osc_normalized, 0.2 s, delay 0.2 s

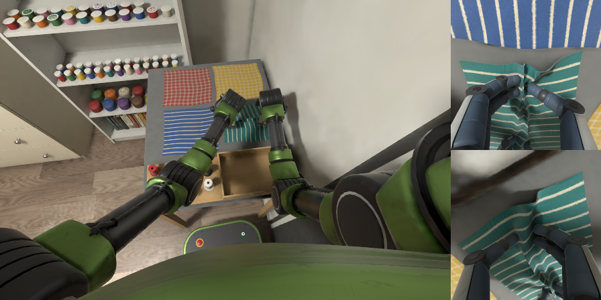R 600 -287 14, -1 0 -100, -93 38 1, 23, tips 0 -20 143, 12 20 144, -12 20 144. L 617 -132 13, -2 0 -100, 99 -11 -2, 10, tips 0 11 139, 12 -16 143, -12 -15 143. Base. Camera 94 -13 808, 43 -8 -90, -18 -98 0

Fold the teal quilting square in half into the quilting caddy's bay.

[0.000, 0.000, 0.000, 0.000, 0.000, 0.000, 0.03, 0.000, -0.022, 0.001, 0.000, 0.018, 0.000, 0.000, 0.011, 0.002, 0.000, 0.000, 0.000, 0.000, 0.000, 0.000, 0.90, 0.000, -0.017, -0.005, 0.000, 0.016, -0.003, 0.000, 0.007, -0.003, 0.000, 0.000, 0.000]
